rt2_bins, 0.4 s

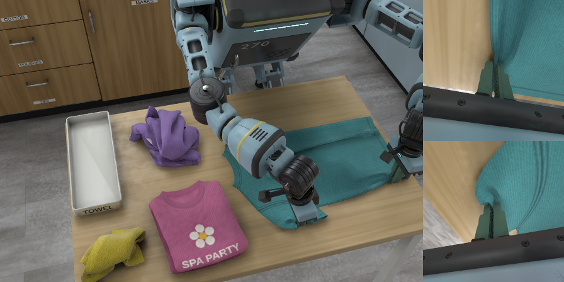R 685 -98 796, 1 18 -98, -100 0 -1, 3. L 615 215 794, 0 -1 -100, -100 1 0, 6. Base. Camera 1246 -487 1828, -64 17 -75, 24 97 1

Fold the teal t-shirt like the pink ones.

0 124 128 138 127 124 128 252 127 128 134 128 123 128 238 128 128 128
